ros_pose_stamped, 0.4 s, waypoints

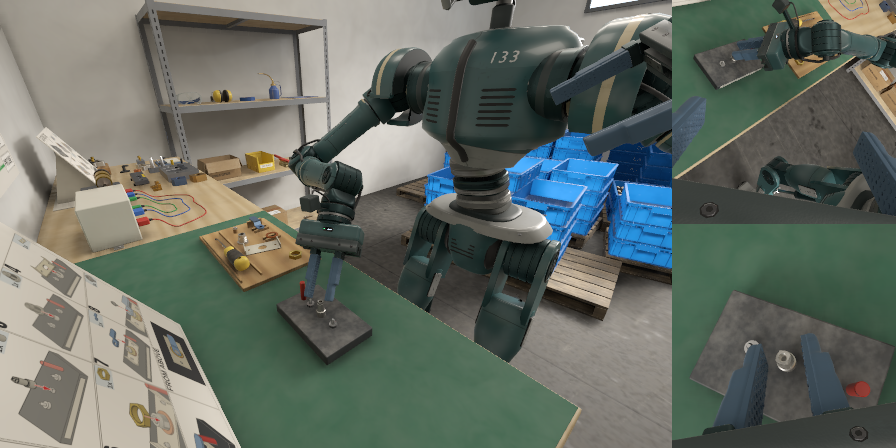R 480 -17 65, 55 34 -76, 53 -85 1, 26. L 284 230 350, 34 -77 -55, -75 -57 34, 110. Base. Camera 716 337 388, -56 -72 -42, -78 63 -3
right_pose: {position: {x: 0.4801, y: -0.0169, z: 0.0655}, orientation: {x: -0.900, y: -0.263, z: -0.335, w: 0.091}}
right_gripper: {position: 0.0264}
left_pose: {position: {x: 0.2840, y: 0.2301, z: 0.3498}, orientation: {x: 0.820, y: -0.317, z: 0.336, w: 0.336}}
left_gripper: {position: 0.1100}
base: {forward: 0.0000, left: 0.0000, turn_left: 0.000}

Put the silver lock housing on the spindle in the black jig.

right_pose: {position: {x: 0.4701, y: -0.0910, z: 0.0873}, orientation: {x: -0.893, y: -0.279, z: -0.339, w: 0.102}}
right_gripper: {position: 0.0403}
left_pose: {position: {x: 0.2838, y: 0.2299, z: 0.3499}, orientation: {x: 0.821, y: -0.317, z: 0.336, w: 0.336}}
base: {forward: -0.0001, left: -0.0001, turn_left: 0.000}
